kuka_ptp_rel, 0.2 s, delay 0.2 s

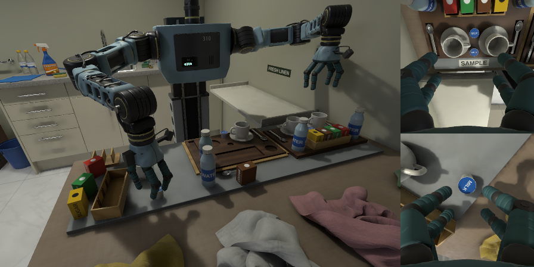R joints 76 44 -83 76 81 -84 -3, 556 -273 68, 0 0 -100, 83 56 0, 40, tips 19 -28 131, 19 28 132, -19 28 131, -19 -28 131. L joints 121 87 -109 114 -84 100 -65, 390 398 222, 0 0 -100, -5 -100 0, 79, tips 19 48 131, 19 -47 132, -19 -48 131, -19 48 131. Torso joints 684. Base. Camera 984 -259 420, -86 25 -45, 30 95 -4

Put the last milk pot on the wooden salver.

R: PTP_REL {A1 -0.21, A2 -0.28, A3 -1.32, A4 -0.58, A5 0.22, A6 1.49, A7 -0.06}
R: GRIP(39.9)
L: GRIP(79.4)
